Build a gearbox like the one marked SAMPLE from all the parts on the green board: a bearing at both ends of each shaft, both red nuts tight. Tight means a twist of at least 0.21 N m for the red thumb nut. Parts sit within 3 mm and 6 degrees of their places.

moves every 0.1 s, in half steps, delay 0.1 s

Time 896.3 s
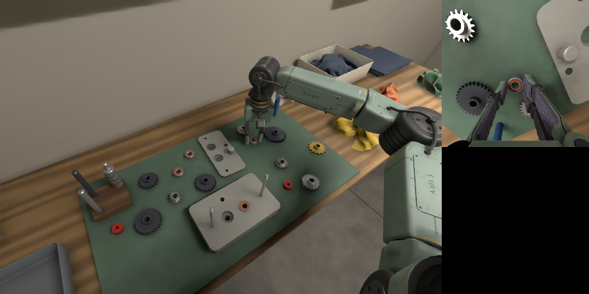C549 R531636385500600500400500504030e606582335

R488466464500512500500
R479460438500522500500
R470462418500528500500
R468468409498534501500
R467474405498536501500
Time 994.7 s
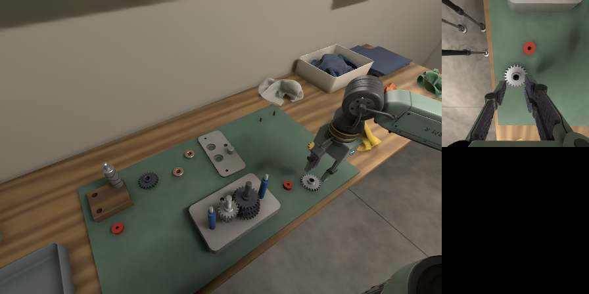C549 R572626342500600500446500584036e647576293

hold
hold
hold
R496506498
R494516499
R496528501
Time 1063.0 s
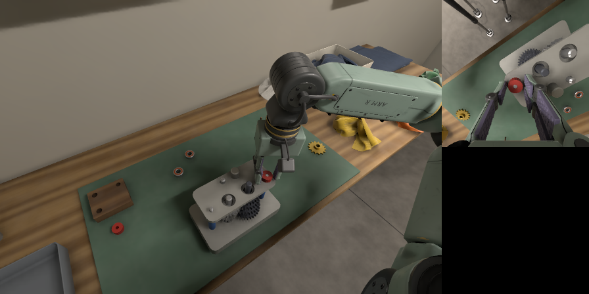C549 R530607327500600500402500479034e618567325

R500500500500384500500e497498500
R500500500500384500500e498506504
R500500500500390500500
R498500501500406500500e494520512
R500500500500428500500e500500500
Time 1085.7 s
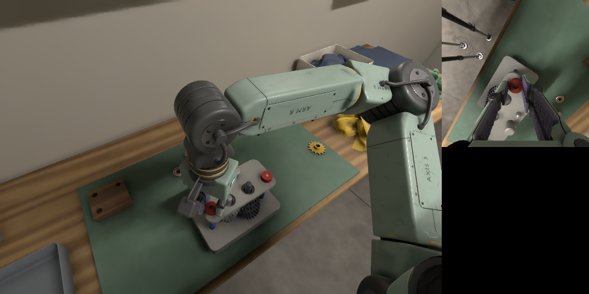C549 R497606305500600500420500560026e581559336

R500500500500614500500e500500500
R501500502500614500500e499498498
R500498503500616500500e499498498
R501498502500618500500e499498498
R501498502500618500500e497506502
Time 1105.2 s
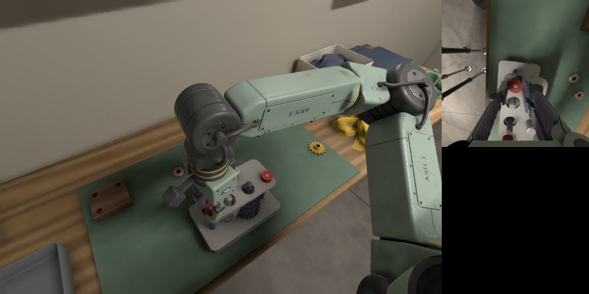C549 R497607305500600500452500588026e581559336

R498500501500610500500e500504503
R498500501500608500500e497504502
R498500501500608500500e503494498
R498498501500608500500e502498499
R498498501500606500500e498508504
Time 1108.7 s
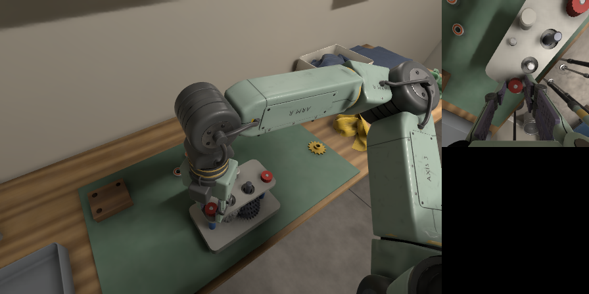C549 R497607306500600500592500462035e581558336

R500480500500498500500
R499464508500490500500
R494456519500482500509e491500502
R487464539500474500500e484514509
R482480556500468500500
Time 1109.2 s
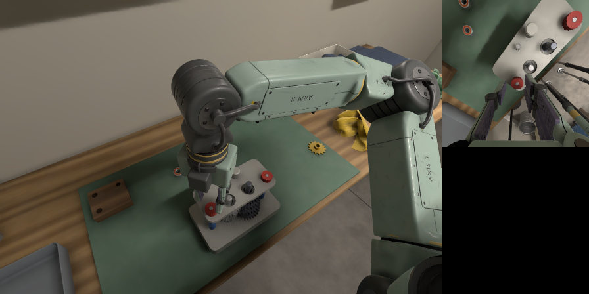C549 R495598310500600500596500473039e580558336

R479496563500464500500
R479504563502462499500
R482510560502462499500
R483514557500464500500
R483516555501462502500e492514506
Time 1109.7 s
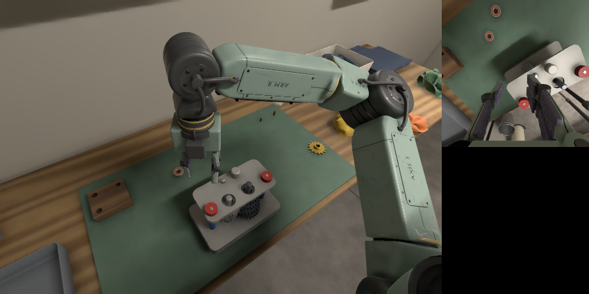C549 R490599326500600499600500505044e575565340

R482518553503462500500e496500501
R484518552503462500500e491502502
R485518551500464500500e489514506
R484520552500462500500e491510504
R485520551501462502500e493498500
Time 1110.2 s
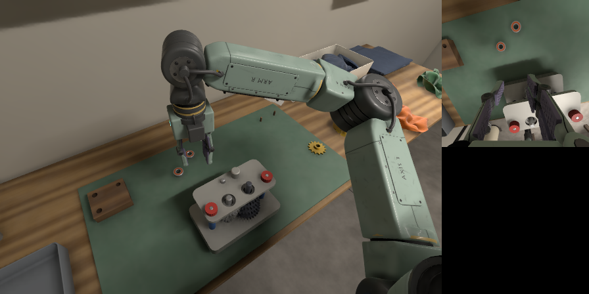C549 R486604339501600499592500538044e573567340

R484520549501464502500e491502502
R484522549501464502500
R484526549501462502500
R485526551503462500500
R485528551502464499500
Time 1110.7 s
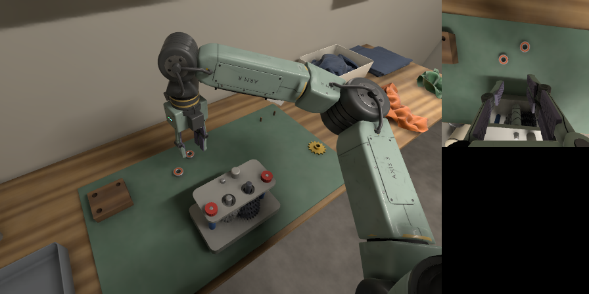C549 R482610352500600500574500567044e569570342

R484530552500462500500
R484534552501464502500
R484538552501464502500
R484544549501462502500
R486552548501462502500
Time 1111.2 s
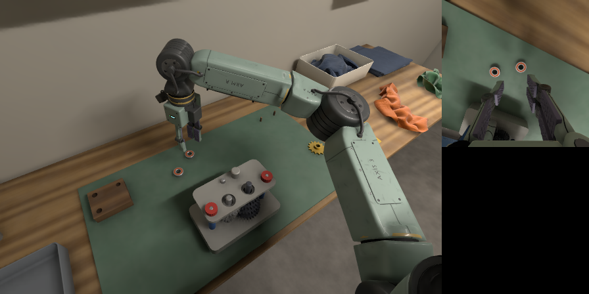C549 R477619365500600499548501588044e563577343

R490548530503476500500
R497540512
R500524500
R500510500500500500500
R500502500
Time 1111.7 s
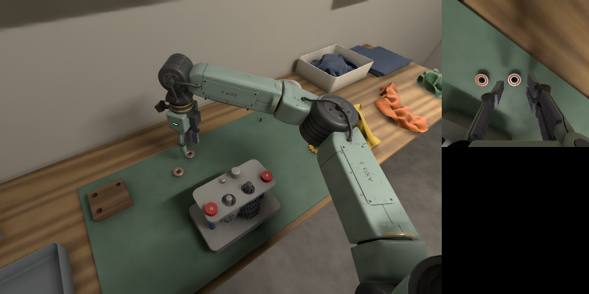C549 R476628369500600500538500592044e561581344

hold
hold
hold
R500506497
R501514494
R502528496
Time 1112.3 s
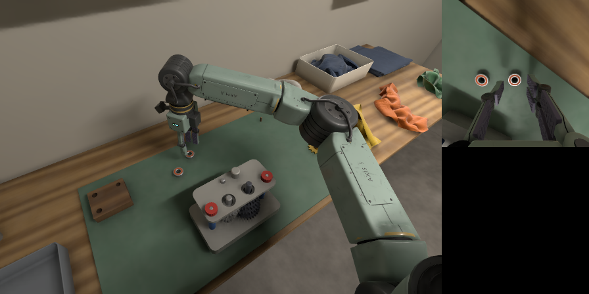C549 R476629369500600500538500592044e562582344

R502536499
R501534502
R500522500500500500492
R500512500
R500506500
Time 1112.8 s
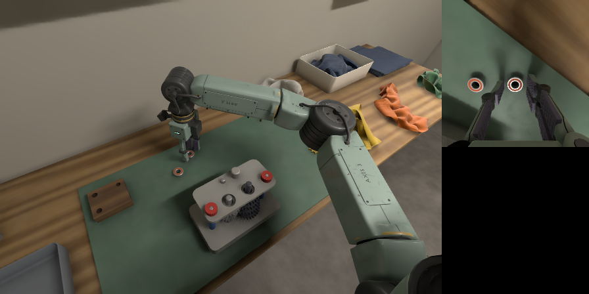C549 R476636369500600500538500592038e563585345

hold
R500500500500500500484
hold
hold
hold
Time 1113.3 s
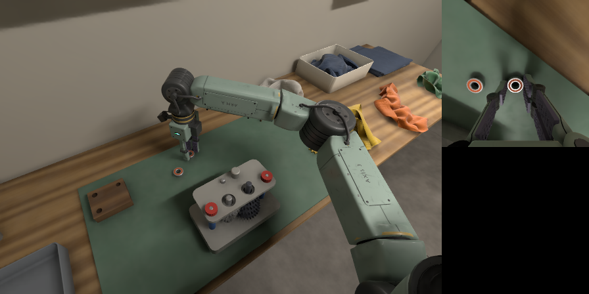C549 R476636369500600500538500592031e563585345

hold
hold
R500498500
R500488500500498500500
R500472497500494500500
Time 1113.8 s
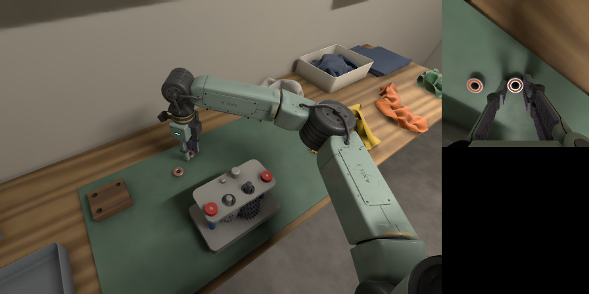C549 R476635369500600500538500593030e563585344

R507446485500486500500
R513424473500478500500
R522416459500472500500e526450491
R530418443498466501500e533440488
R536426434497462500500e542448486
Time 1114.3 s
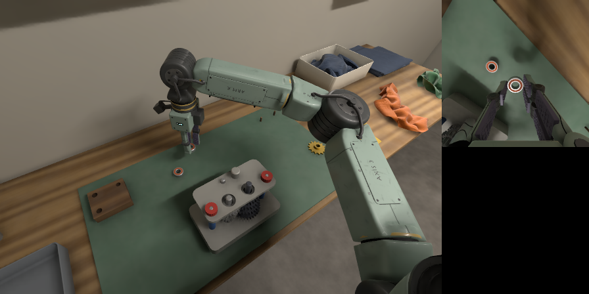C549 R481618361500600501518499598030e568574343

R538436427499462498500e539464489
R537446426499462498500
R540452423499462498500
R542456422497462500500
R542460419497462500500
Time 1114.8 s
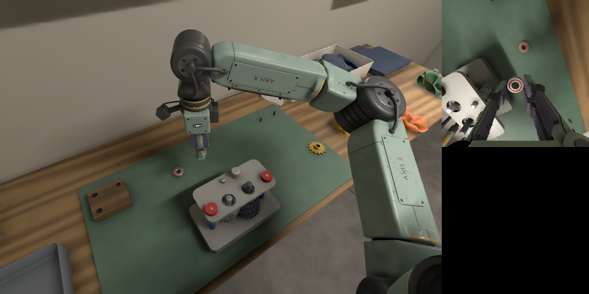C549 R491603341499600501484499599030e578567340

R545464412499462498500e540464480
R546470411499464498500e541462478
R547476408497466500500e537478483
R546488411497468500500
R537506428496474498500
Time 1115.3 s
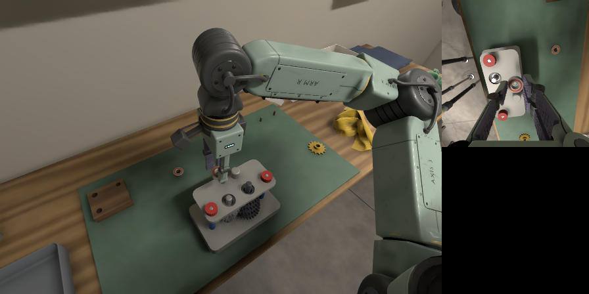C549 R503596319499600501454499589030e588561336

R526520448498480497500
R513526473
R504524492
R500514500498500501500
hold
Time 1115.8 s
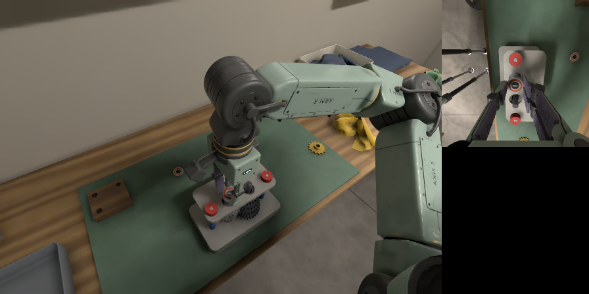C549 R507601312500600500446500584030e590564337

hold
hold
R500502500
R500506500
R500510500
R500512500
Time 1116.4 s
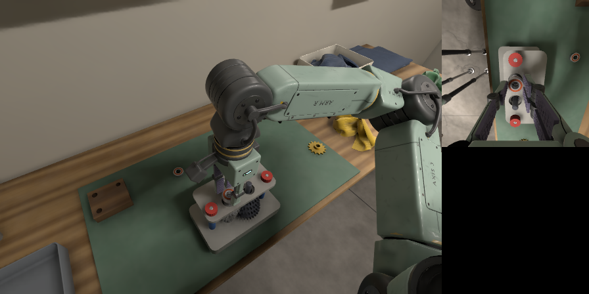C549 R507603312500600500446500584030e590565337

R500512500
R502512499
R502512499
R500510500
R498510501
